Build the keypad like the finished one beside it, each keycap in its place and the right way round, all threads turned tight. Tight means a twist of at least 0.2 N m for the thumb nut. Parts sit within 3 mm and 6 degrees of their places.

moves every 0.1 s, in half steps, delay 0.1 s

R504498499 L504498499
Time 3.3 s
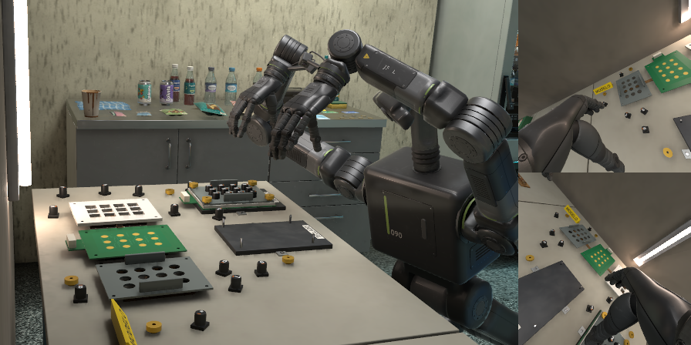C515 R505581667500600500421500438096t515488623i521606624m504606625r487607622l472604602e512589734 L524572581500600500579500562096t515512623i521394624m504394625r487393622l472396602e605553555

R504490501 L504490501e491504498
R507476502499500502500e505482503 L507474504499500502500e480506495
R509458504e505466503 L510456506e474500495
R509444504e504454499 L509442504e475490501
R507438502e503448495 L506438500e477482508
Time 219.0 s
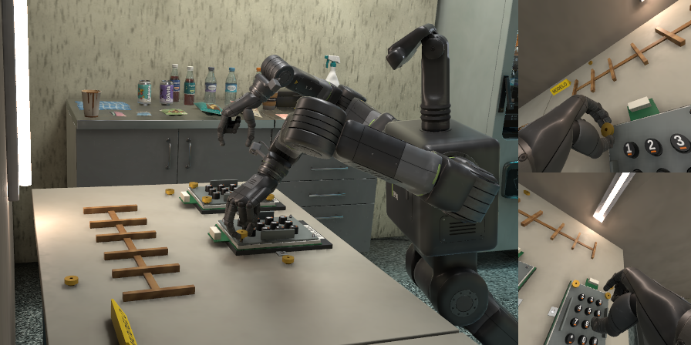C515 R491595699500600500400500490035t515512625i515581625m506544574r490540566l478540559e571572750 L499630613500600500581500559019t515471624i524438625m506437625r490457556l478459551e530556554

L501504498500504500500
L501502498500524500500
L501498498500546500500e507494465
L503498497501568502500
L501498498501580502500e516496431
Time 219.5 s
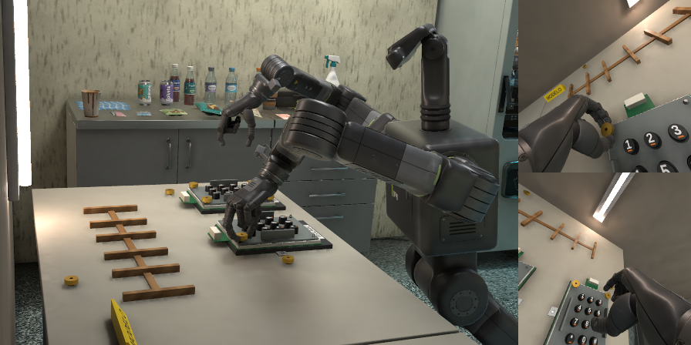C515 R491595699500600500400500490035t515512625i515581625m506544574r490540566l478540559e571572750 L499631613500600500591500541019t515471624i524437625m506437625r490457556l478459551e531556547

L501498498500588500500
L501496498500586500500e521510424
L501492498502558499500
L504490499502526501500
L502490499
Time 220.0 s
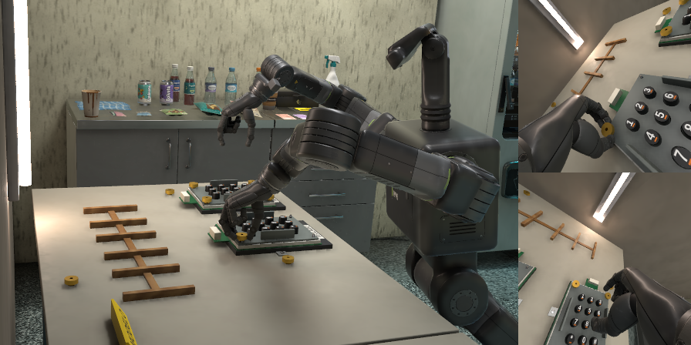C515 R490595698500600500400500490035t515512625i515581625m506544574r490540566l478540559e571572750 L499631613500600501598500480019t516471624i524437625m506437625r490457556l478459551e535557532

L502490499500500500500
hold
hold
L502494499501514502500t499491498i499505499m500506498
L500496500500528500500t500497499i500502499m500502499
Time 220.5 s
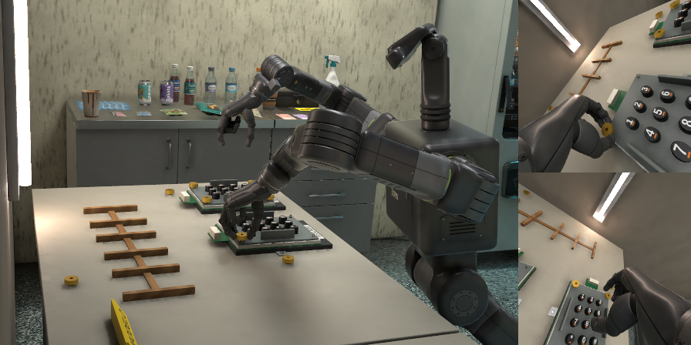C515 R490595699500600500400500490035t515512625i515581625m506544574r490540566l478540559e571572750 L499630613500600501598500479019t516471624i524437625m506437625r490457556l478459551e535557532

L499498498500536500500t500501500i500499500m500499500e509504479
L501498498500536500500
L501498498500536500500t500499500
L504500501500534500500
L521502515500524500500
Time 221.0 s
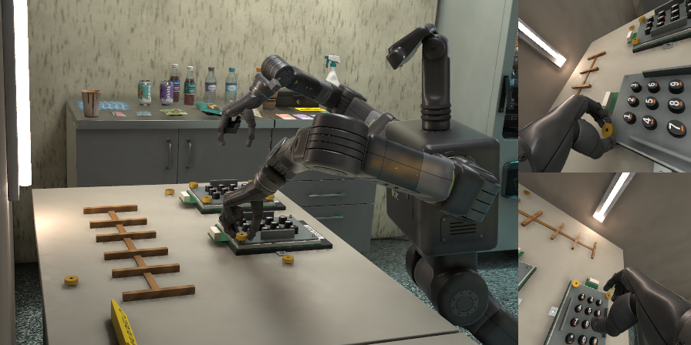C515 R491595699500600500400500490035t515512625i515581625m506544574r490540566l478540559e571572750 L499630613500600500587500450023t517474624i524436625m506436625r490457556l478459551e537559526

L535502530t499497499
L524500535e488494530
L497500518m500504499e492494523
L461498469t499500500i500499500m500500499r500500503l500500502
L445500426m500499500r500501504l500501503
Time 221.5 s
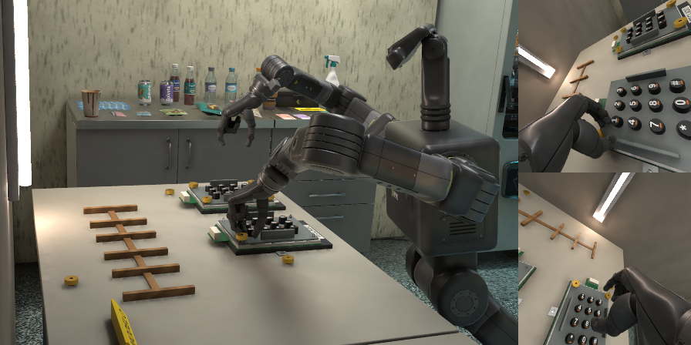C515 R491595699500600500400500490035t515512625i515581625m506544574r490540566l478540559e571572750 L501631619500600500583500444019t516471624i524436625m506436625r490457556l478459551e536558529

L467500424t499501501r500503504l501502506
L501498456t492494499r500503504
L544500525r500502503l501501504
L559496573t499499500r500500502l500500502e475488552
L539498574t501500500r500500502l500500502e473488559
